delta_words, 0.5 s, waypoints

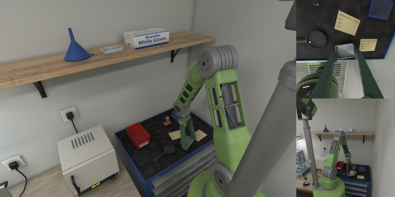R 252 845 729, 24 97 0, 69 -17 70, 83. Camera 902, -2 55 83, 100 3 0

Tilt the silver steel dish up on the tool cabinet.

R left 4 up 17 away 5 tipnear 5 ccw 12 tipright 17 close 14
